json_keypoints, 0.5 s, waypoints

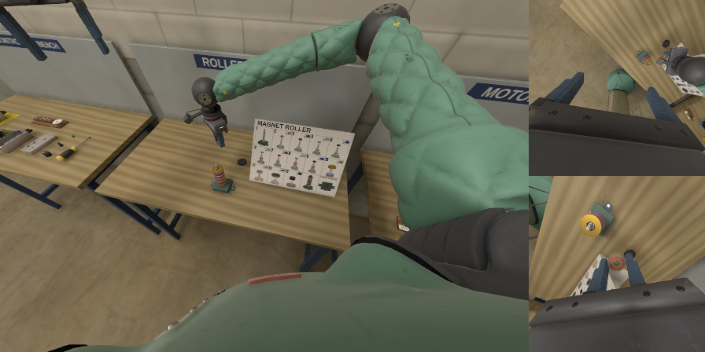R 718 -16 233, 0 -1 -100, 95 31 0, 30. L 686 237 589, 0 0 -100, 0 -100 0, 110. Base. Head -18 53. Camera 137 -20 732, 57 -19 -80, -31 -95 0
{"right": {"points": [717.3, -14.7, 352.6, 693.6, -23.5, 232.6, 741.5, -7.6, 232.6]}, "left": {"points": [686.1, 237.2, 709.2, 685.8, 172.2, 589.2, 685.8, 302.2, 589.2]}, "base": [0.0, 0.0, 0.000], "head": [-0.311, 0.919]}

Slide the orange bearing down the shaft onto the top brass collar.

{"right": {"points": [658.8, 10.6, 321.1, 648.3, 6.8, 201.1, 668.6, 13.5, 201.0]}, "left": {"points": [685.9, 237.4, 709.6, 685.7, 172.5, 589.5, 685.7, 302.5, 589.7]}, "base": [0.2, 0.1, 0.000]}
